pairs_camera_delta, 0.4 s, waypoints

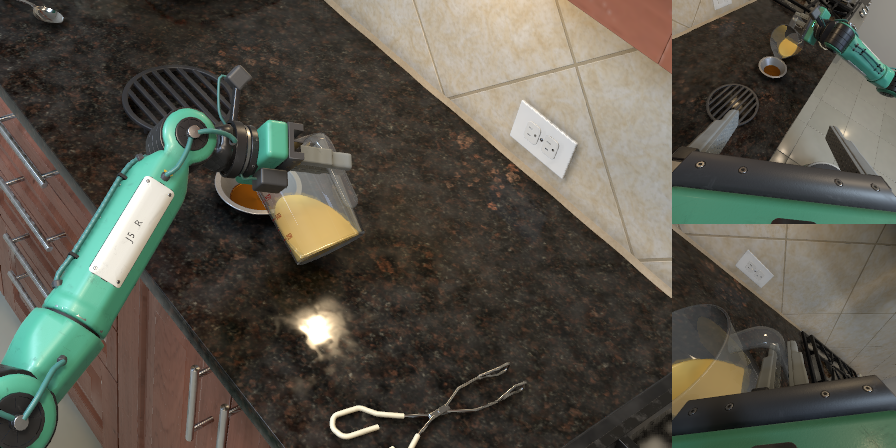R 3 -77 1271, 90 9 43, 44 -26 -86, 10. L -430 -408 1325, 58 79 20, -45 51 -74, 110. Camera 1012, 15 -70 -69

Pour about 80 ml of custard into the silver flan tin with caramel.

R: position x=-8 y=-10 z=+5 rotation rx=-5.1 ry=+2.0 rz=-3.1 grip=-10 | L: position x=+0 y=+0 z=-1 rotation rx=+0.0 ry=+0.0 rz=+0.0
